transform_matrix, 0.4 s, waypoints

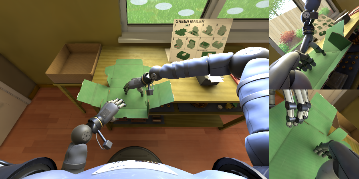R 494 2 17, 2 2 -100, 18 98 2, 87, tips 15 -4 125, 21 98 125, 3 98 126, -13 99 122, -27 96 107. L 362 77 45, 42 -30 -86, -71 49 -51, 67, tips 18 -3 124, 21 -85 125, 4 -85 125, -12 -86 122, -28 -88 109. Base. Head 0 54. Camera 117 -2 585, 59 0 -81, 0 -100 0
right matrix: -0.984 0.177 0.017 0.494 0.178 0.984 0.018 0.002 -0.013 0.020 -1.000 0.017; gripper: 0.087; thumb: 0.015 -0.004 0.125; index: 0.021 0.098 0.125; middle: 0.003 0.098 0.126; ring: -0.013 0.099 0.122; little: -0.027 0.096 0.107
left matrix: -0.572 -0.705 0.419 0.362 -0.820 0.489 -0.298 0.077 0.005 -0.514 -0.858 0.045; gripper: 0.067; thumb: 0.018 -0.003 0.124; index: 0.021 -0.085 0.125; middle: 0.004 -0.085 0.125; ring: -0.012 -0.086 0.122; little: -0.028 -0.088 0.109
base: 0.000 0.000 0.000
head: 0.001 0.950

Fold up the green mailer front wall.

right matrix: -0.985 0.174 -0.003 0.492 0.174 0.985 -0.009 0.000 0.001 -0.010 -1.000 -0.002; gripper: 0.092; thumb: 0.015 -0.001 0.125; index: 0.021 0.098 0.126; middle: 0.002 0.114 0.124; ring: -0.012 0.098 0.122; little: -0.028 0.098 0.105
left matrix: -0.491 -0.841 0.230 0.392 -0.871 0.472 -0.135 0.082 0.005 -0.266 -0.964 0.055; gripper: 0.050; thumb: 0.012 -0.014 0.124; middle: 0.004 -0.086 0.125; ring: -0.012 -0.085 0.122; little: -0.028 -0.087 0.109
